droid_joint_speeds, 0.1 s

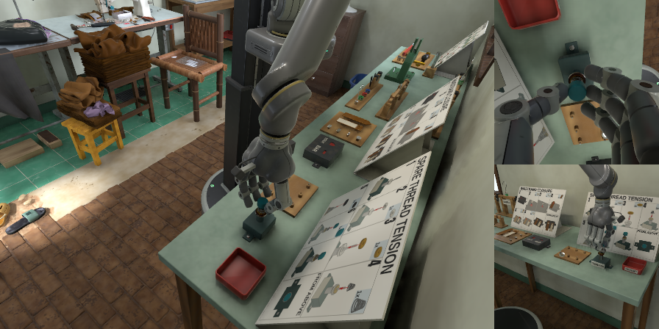R joints 22 54 -32 91 22 53 95, 494 -416 103, 0 0 -100, -100 -4 0, 22, tips 0 -23 175, 30 18 177, 0 22 178, -30 18 177. Torso joints 865. Camera 825 -748 603, -59 48 -65, 58 81 8

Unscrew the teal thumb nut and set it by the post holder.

[0.33, -0.14, 0.48, 0.00, -0.50, -0.17, -1.62, 0.95, 0.000, 0.000, 0.000, 0.000, 0.000, 0.000, 0.000, 0.000, 0.000, 0.000, 0.000, 0.000, 0.000]
